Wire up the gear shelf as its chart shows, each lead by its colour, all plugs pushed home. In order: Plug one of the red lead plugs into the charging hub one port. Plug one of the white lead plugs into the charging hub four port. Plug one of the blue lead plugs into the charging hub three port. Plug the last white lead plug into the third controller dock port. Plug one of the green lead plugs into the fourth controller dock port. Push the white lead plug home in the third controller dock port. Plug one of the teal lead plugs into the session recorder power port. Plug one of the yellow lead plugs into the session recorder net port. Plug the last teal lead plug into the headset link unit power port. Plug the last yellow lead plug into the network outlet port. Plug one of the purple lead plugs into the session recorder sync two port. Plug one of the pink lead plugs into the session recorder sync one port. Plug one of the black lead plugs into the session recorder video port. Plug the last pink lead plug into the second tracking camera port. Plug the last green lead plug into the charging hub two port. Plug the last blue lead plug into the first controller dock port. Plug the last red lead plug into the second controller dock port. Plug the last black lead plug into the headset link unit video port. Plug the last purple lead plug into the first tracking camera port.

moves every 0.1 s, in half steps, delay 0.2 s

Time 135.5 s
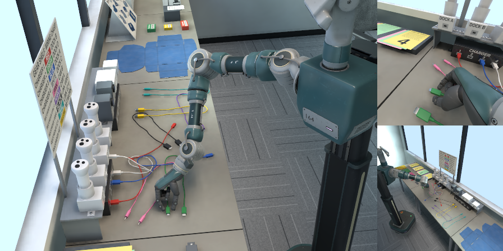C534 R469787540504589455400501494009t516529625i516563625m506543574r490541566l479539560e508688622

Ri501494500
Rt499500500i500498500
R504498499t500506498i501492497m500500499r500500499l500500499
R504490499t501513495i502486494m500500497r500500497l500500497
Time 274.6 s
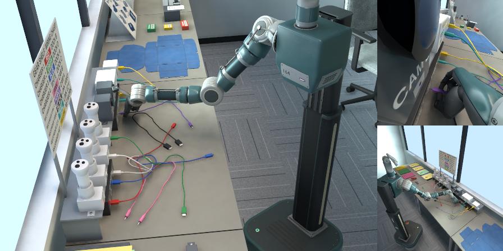C534 R414785694457590502504500600001t517535606i519556608m507545562r490543556l478542551e516735652

R486496497
R491496497i503484489
hold
hold
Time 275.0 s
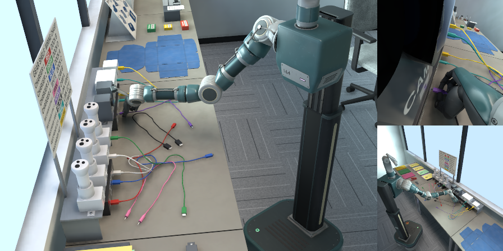C534 R412786694457590502504500600000t516535606i519556608m507545562r490543556l478542551e514733653

R500496500t503509496i502491495
R504498502t501500500i501500500
R504498502500500500500t500499500i500501500
R504498499t500498500i500502500
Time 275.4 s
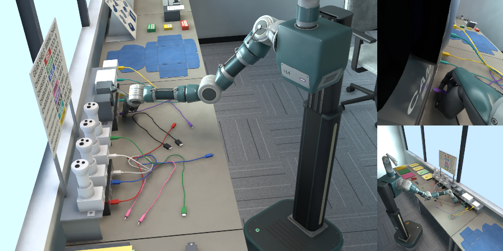C534 R412786694457590502504500600000t516535606i519556608m507545562r490543556l478542551e514733653

R515498497501494504500t500497500i499502500
R526500499501488509500t500497500i500502499
R529502500499486510500
R523500502499486510500t500501500i500501500
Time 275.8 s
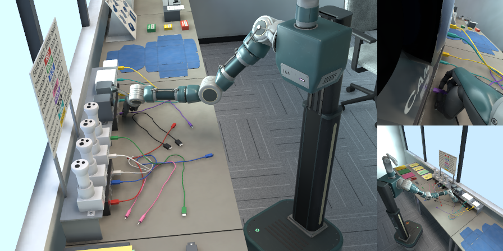C534 R413785694456590501502500600004t516533606i519558608m507545562r490543556l478542551e516735653

Rt501501500i499502500m500499505r500498504l500498504
Rm500498507r500499503l500499503
R502498499t501500500m500499508r500498507l501498506
Rt501500500m499500506r500500504l501500503
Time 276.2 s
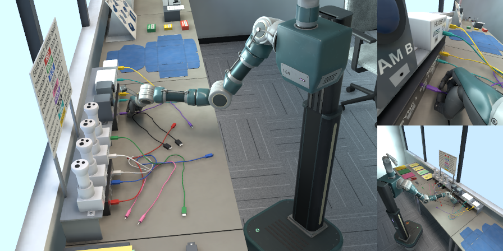C534 R417786694451587497493500600005t516532606i519560608m507545563r490543557l478541551e525741654

Rt501502500i500498500m499500505r500499506l501499505
Rt501505500i500495500r500499504
Rm500500502
R502496499i500495500
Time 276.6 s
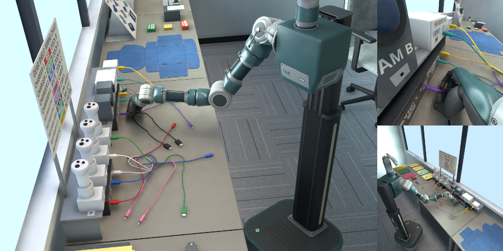C534 R417786694451587497493500600005t517532606i518561608m506544572r490541563l479540557e525741654

Ri501495500
Rt500501500i501495500
R500496500t500502500i500499500
R494494499t500500499i500498498
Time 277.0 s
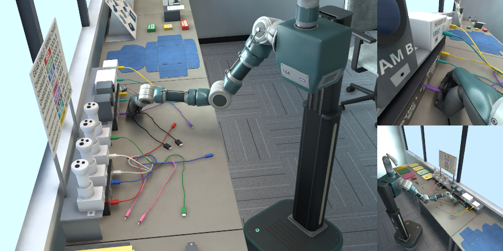C534 R417786694451587497493500600000t518537606i519556608m506543574r490540566l479539559e525741654

R488494496499498503500t501508496i502491495m500500498r500500498l500500498
R479494494t501504498i501493497m500500497r500500497
R474494493t500503498i500494498m500500497l500500497
R467492491501498504500t500504498m500500497r500501498
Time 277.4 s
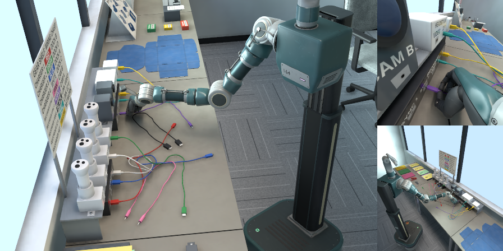C534 R416786694451587497493500600000t518537606i520555607m506544574r490540566l479539559e524740654

R466494489t501505498i501494498r500501498
R472492490t502506497m500500498r500501498l501501499
hold
Rt502508497i501493498m500500498l500501499
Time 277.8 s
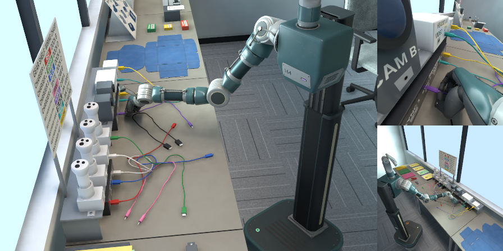C534 R415786694450587497493500600000t517536606i519553606m506544570r490541562l478539556e522739654

hold
R474492491t502509496r500500499l500500499
R488494496t501505498i500497499m500500501r499500500l501499500
R503496501500500500500t501497501i499506501m500500502r500500502l500500502
R506498501t500492500i498512501l500500502
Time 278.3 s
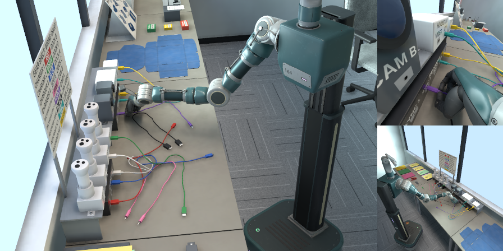C534 R415786694450586497493500600000t517536606i519553606m506544568r490541561l478540555e522739654

R506496498t500490501i498513501m500500502l500500502
R516480499i498513502m500500502r500500502l500500502
R535464498500496500500t500497500i499504500m500500502r500500502
R564448491500488500500m500500504r500500502
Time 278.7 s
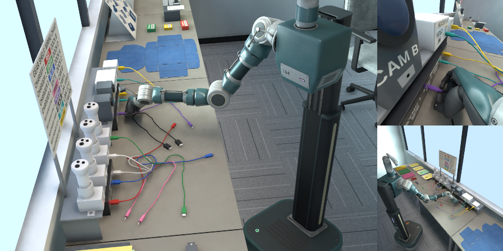C534 R415786694450586497493500600009t517530606i518563607m506544570r490541563l478540557e523740654

R588440480500478500500i500498500l501500501
R594444468500468500500r500499501e601538522
R593454462500462500500r500499501l501499501e602530533
R591460461500460500500e602518555
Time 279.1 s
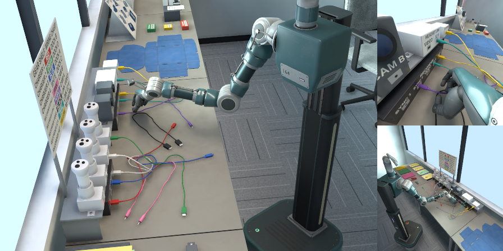C534 R427776692450586493485500599013t517527606i517567608m506543574r490541565l478540558e537747654

R590460462500462500500e601506572
R582462464498464501500e587496565
R570466468497468499500e570494547
R554474473499474498500
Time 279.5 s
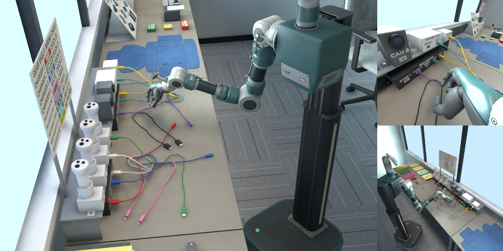C534 R447766684454586480459499591013t517527606i517567608m506543574r490540566l479539559e559751665

R540480481500482500500
R522490490500490500500
R508496497
hold
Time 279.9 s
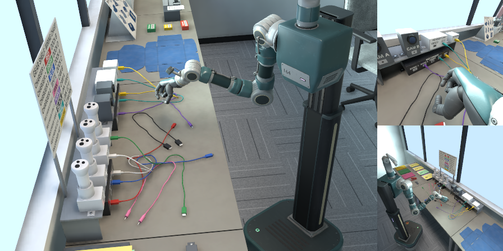C534 R459761678459586471442500582013t517527606i517567608m506543574r490540566l479539559e571750672

hold
hold
hold
hold
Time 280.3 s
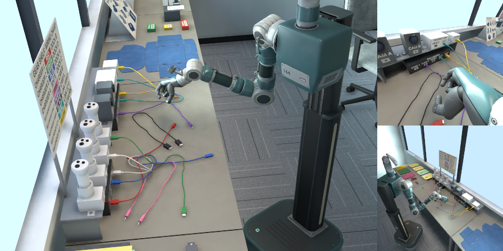C534 R460760678459586470441500581013t517527606i517567608m506543574r490540566l479539559e572750672

R499500498
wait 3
B501501500
B504506500
B508514500
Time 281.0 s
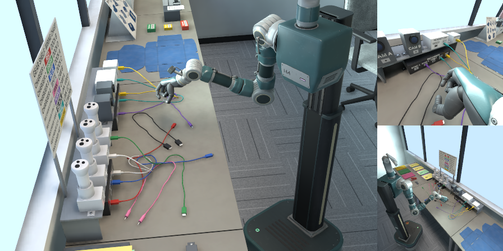C534 R459760678459586470441500581013t517527606i517567608m506543574r490540566l479539559e572750672

B513522499
B517529499
B522535499
B525541499
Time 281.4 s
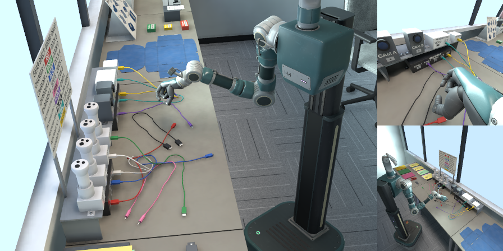C534 R460760672459586470441500581013t517527606i517567608m506543574r490540566l479539559e572750666

B528546499
B530550499
B533554498
B535557498
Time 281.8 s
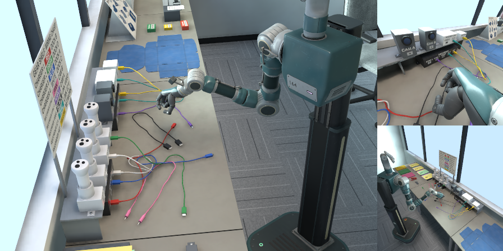C534 R461760653459586470441500581013t517527606i517567608m506543574r490540566l479539559e573750647

B536560498
B537561499
B537561498
B537560498
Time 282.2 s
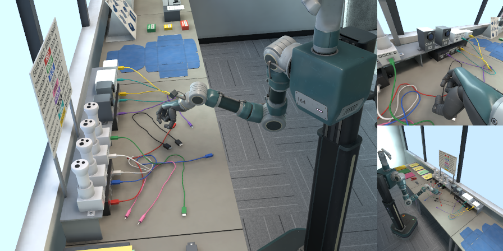C534 R463760625459586471442500581013t517527606i517567608m506543574r490540566l479539559e575750618

B536559498
B534557499
B532554499
B530549499
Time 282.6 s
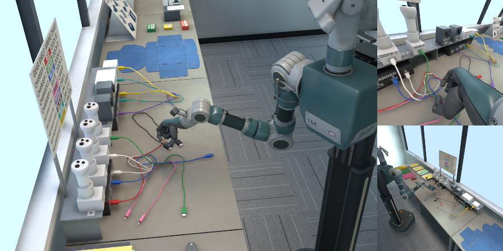C534 R464760595459586471442500582013t517527606i517567608m506543574r490540566l479539559e576750588

B528545498
B524539499
B520534499
B516527499
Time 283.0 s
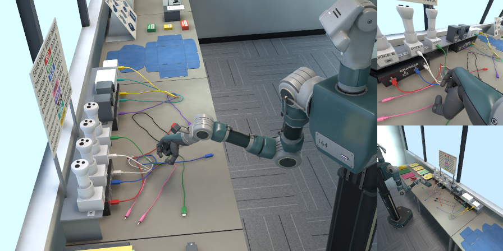C534 R465760570459586471443500582013t517527606i517567608m506543574r490540566l479539559e577750563

B513520499
B508513500
R503500501 B504506500
hold
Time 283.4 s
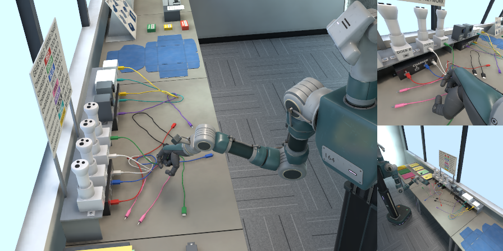C534 R466760556459586471443500582013t517527606i517567608m506543574r490540566l479539559e578750549

hold
hold
hold
hold
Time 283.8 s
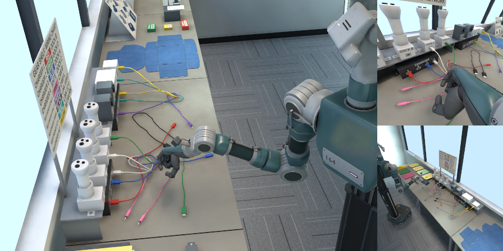C534 R466761555459586471443500582013t517527606i517567608m506543574r490540566l479539559e578750547

hold
hold
R486512483500488500500
R471526464500474500500
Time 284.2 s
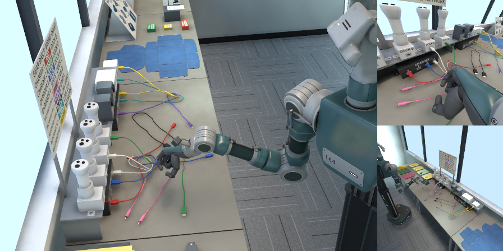C534 R466760555459586471443500582013t517527606i517567608m506543574r490540566l479539559e578750547

R457538450500462500500
R450542440498456501500
R446540437498452501500
R446540437498452501500
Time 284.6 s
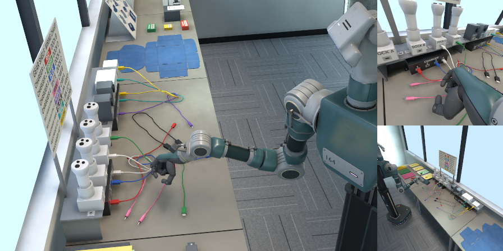C534 R460766548464586465430500571013t517527606i517567608m506543574r490540566l479539559e575749550

R456546448499460503500
R466552460499470503500
R482546476500482500500
R493536490500492500500
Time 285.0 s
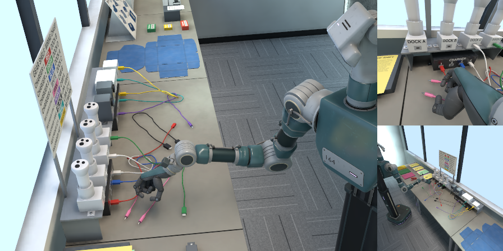C534 R450775535478586454410500545013t517527606i517567608m506543574r490540566l479539559e565746556

R501520497
R503508498
R503502498
hold
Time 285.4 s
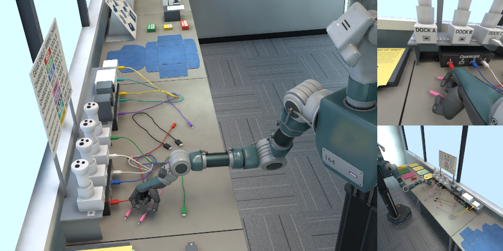C534 R447783532482586452407501537013t517527606i517567608m506543574r490540566l479539559e562745556

hold
hold
R499510496500506500500
R497522492500512500500
R496528491
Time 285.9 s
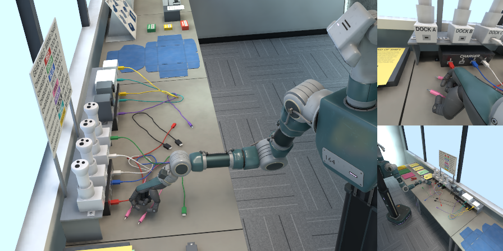C534 R447784532481586452407500537013t517527606i517567608m506543574r490540566l479539559e562745556

R496528491501504502500
R498524494
R501516494
hold
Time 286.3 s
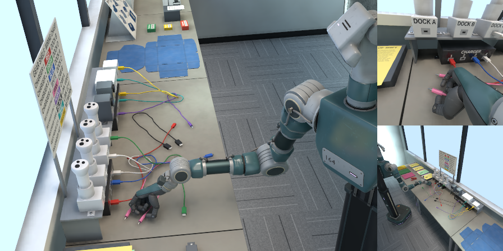C534 R446790530479586453409500542013t517527606i517567608m506543574r490540566l479539559e562747551

R502502499
hold
Rt500500501
Rt500502501i500497500
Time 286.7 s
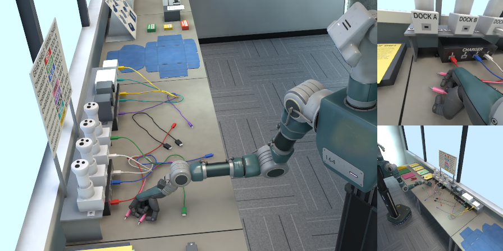C534 R446791530478586454409500542013t517527606i517566608m506543574r490540566l479539559e561747550

Rt500505500i500495500
Rt500505500i501495500
Ri501495500
Ri501495500
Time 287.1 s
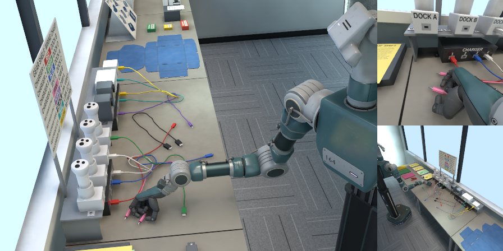C534 R446791530478586454409500542010t518528606i518564608m506543574r490540566l479539559e561747550

Rt499502500i500495500
Rt499502500i500495500
Rt499503500i500495500
R502500499t500502499i501497499
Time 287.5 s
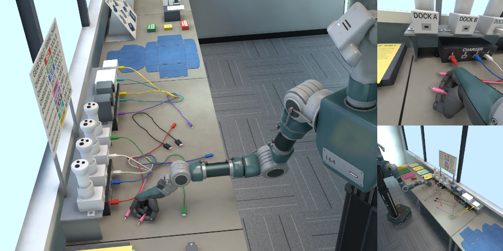C534 R446792529478586454409500542004t518532606i519558608m506543574r490540566l479539559e561747550

R503490498t501510496i502491495m500500497r500500498l500500498
R503476498t502517491i503485490r500500497
R503448501t501514493i502487492m500500497l501500497
R503432501t501509496i501491495m500500497r500500497
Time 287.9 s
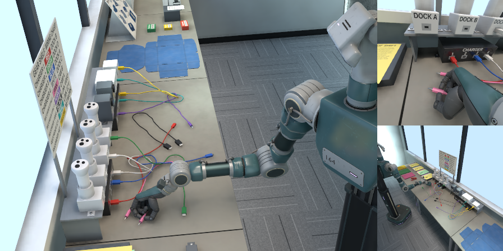C534 R446791529478586454409500542001t518534606i519556608m506544574r490540566l479539559e561748550

R502446499t501508496i501492495m500500497r500500497l501501498
R502472499m500500497l500500498
Rm500500497r500500497l500500498
hold
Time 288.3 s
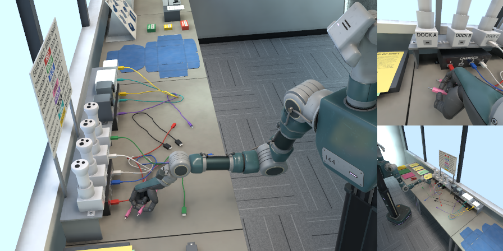C534 R446780529478586454409500542000t518535606i519556608m506544569r490540562l479539556e561747552

R503498501m500500497r500501497l500501498
hold
Rm500500497l500501498
Rm500501498r499501498
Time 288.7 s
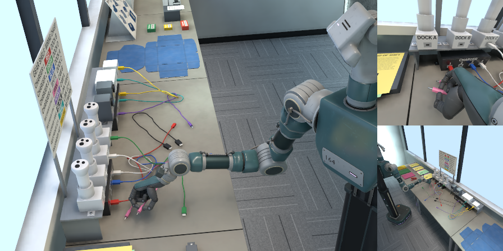C534 R446779529478586454409500542000t518535606i519556608m506544566r490540559l479540554e561747552

R513484501498502501500
R531456506493506504500
R549432513489512505500m500501499r500502499l500501499e547502512
R562416524489518505500e554502509
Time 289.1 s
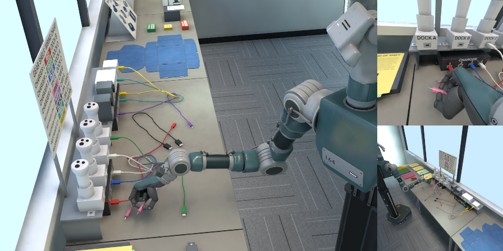C534 R446778530478586453410500543000t518535606i519556608m506544563r490541557l479541552e562747552

R565414536492524506500t501510495i502490494e557502503
R564418546493528504500t501512494i502488493
R561424555493532504500t501514492i501487491
R558432562495534503500t502516491i499486491
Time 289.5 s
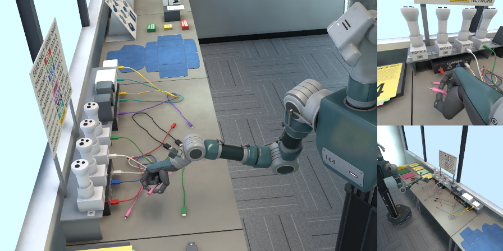C534 R457761535468581451416500554001t518534606i520556608m506545562r490543556l478542551e573747553

R556438566497536502500t503517490i503484490
R554442567498536501500t503518490i503484489
R552448571498538501500t503518489e522492514
R551452572498540501500e523486530
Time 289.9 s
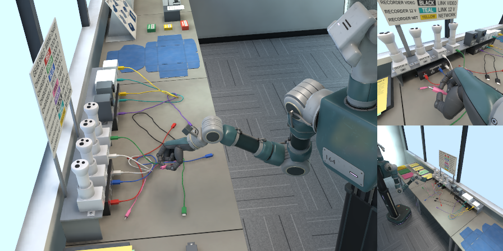C534 R469746548454578458432500573000t517535606i519555608m506545562r490543556l478542551e582748551

R547456574500540500500e513490520
R547462574500540500500e504498502
R546470575500542500500e499502496
R542476578500544500500e495504496
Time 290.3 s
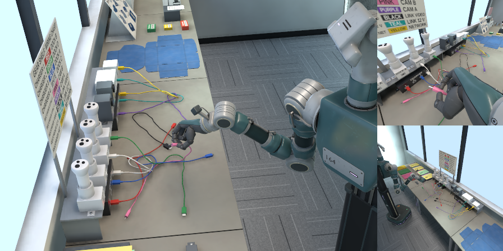C534 R479736565444578472455500590000t518535606i519555608m506545562r490543556l478542551e587746554

R541482579501544502500e491504497
R539488580501544502500e489504498
R537496581500544500500e484502498
R536500579500544500500e483502499
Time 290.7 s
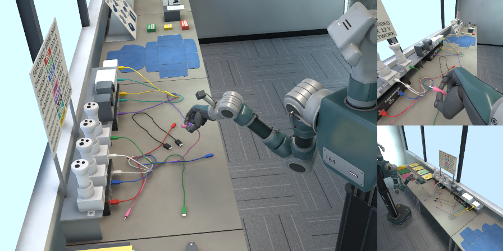C534 R488730582437577491485500599000t518535606i519555608m506545562r490543556l478542551e586747553

R536504579500544500500e479504494
R536508579500544500500e471508488
R537512581501542502500
R537514581503542501500
